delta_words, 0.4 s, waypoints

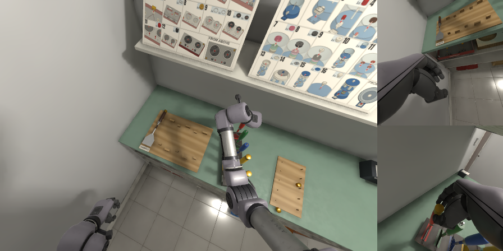R 306 671 366, 1 94 33, 100 0 -5, 27, tips 15 26 123, 22 67 125, 5 69 125, -12 43 55, -28 39 52. L -339 779 -64, 3 98 -21, 7 -21 -97, 26, tips 15 -26 124, 22 -68 126, 5 -68 126, -11 -40 66, -27 -38 59. Base. Camera 992, 0 90 44, 100 0 0

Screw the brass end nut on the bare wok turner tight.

R right 2 up 1 away 1 tipaway 1 ccw 55 open 1t500499500i500502500m500501500r500498506l500499506 L right 0 tipaway 0 open 1t500500500i500500500m500500500r500500500l500500499 B501500500
